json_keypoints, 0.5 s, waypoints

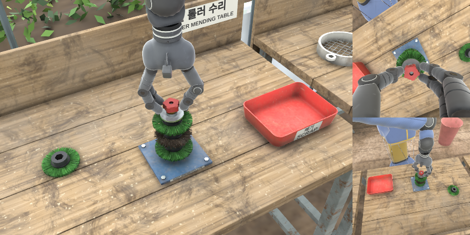R 764 -88 187, 1 0 -100, 74 67 0, 37, tips 0 -30 176, 15 30 178, -15 30 178. Base. Camera 245 347 746, 56 -49 -67, -68 -73 -4
{"arm": {"points": [763.1, -87.8, 306.8, 742.7, -107.2, 186.7, 784.9, -68.6, 186.9], "thumb": [0.0, -30.1, 176.4], "index": [15.2, 29.6, 177.8], "middle": [-15.2, 29.6, 177.8]}, "base": [0.0, 0.0, 0.000]}

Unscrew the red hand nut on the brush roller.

{"arm": {"points": [763.7, -88.6, 306.9, 754.6, -100.9, 186.9, 773.5, -76.4, 187.0], "thumb": [0.0, -16.0, 173.5], "index": [15.2, 19.3, 176.0], "middle": [-15.2, 19.5, 175.6]}, "base": [-0.1, 0.0, 0.000]}
